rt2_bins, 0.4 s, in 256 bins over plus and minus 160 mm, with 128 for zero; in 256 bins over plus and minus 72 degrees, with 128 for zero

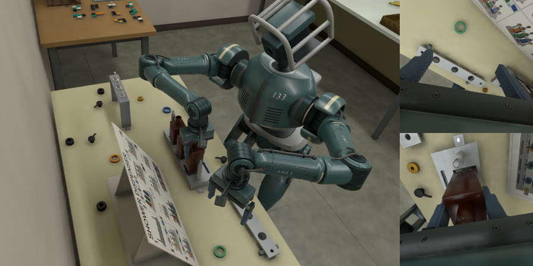R 377 -77 125, -1 0 -100, 92 -40 -1, 51. L 522 179 210, 0 0 -100, 0 -100 0, 110. Base. Camera 1007 422 995, -57 -44 -69, -67 73 9

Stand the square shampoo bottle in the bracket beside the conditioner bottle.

0 129 128 125 127 128 128 149 128 128 128 128 128 128 0 128 128 128
